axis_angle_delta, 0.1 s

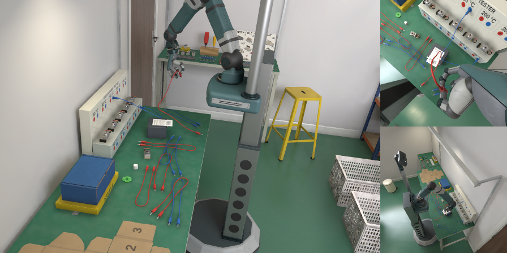R 344 -167 1131, -79 7 -61, 62 15 -77, 0, tips 16 37 105, 27 55 107, 7 45 63. Base. Camera -49 1718 1824, 15 -87 -47, -97 -21 8

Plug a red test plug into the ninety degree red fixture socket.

position: 0.9 -1.1 2.9; rotation: 0.09 -0.33 0.94 18.1; thumb: 0.6 1.1 -0.5; index: -0.5 -1.0 -0.7; middle: 0.0 0.0 0.0
base: 0.0 0.0 0.0
